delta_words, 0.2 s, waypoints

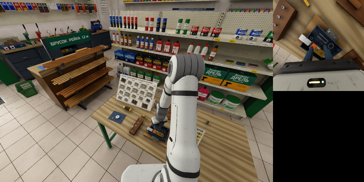R 168 733 435, 0 100 0, 96 0 28, 35. Base. Camera 824, 0 64 77, 100 0 0

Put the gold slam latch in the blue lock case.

R left 14 down 1 away 25 cw 26 close 4 B500500500
